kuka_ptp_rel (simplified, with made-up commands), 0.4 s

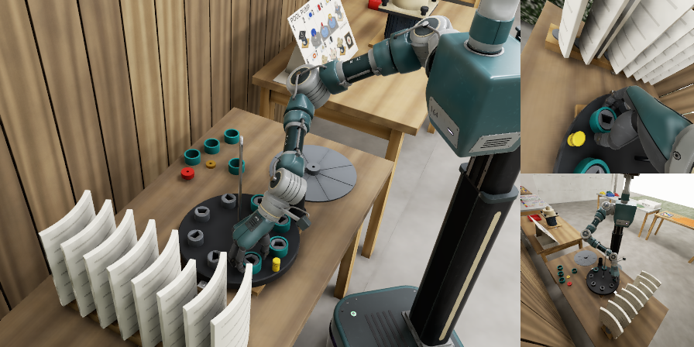R joints 54 28 -90 92 22 -54 66, 536 22 761, 0 1 -100, 95 31 0, 47, tips 15 12 125, 24 75 126, 6 75 126, -10 42 56, -22 42 51. Torso joints 732. Base. Camera 754 883 1801, -20 -74 -64, -97 22 4

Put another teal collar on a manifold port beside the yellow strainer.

PTP_REL {A1 1.53, A2 1.75, A3 1.25, A4 5.06, A5 1.22, A6 -4.13, A7 0.03}
GRIP(61.8)
SET_thumb({thumb_x 0.0, thumb_y -8.3, thumb_z 0.3})
SET_index({index_x 0.2, index_y 10.5, index_z 0.1})
SET_middle({middle_x 0.0, middle_y 10.5, middle_z 0.2})
SET_ring({ring_x 0.3, ring_y 0.6, ring_z 2.9})
SET_little({little_x 0.6, little_y -2.0, little_z 2.1})
